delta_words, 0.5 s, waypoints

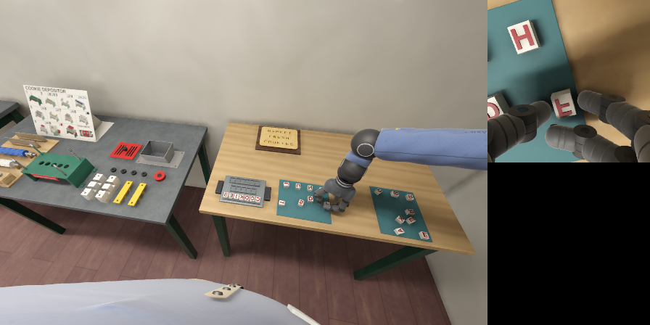R 362 774 401, 1 100 -1, 87 -2 -50, 11, tips 0 -30 176, 15 18 178, -15 -11 160. Base. Camera 801, 0 77 64, 100 1 0

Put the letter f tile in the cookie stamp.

R down 1 close 6t500504501i500494499m500500500 B500500500
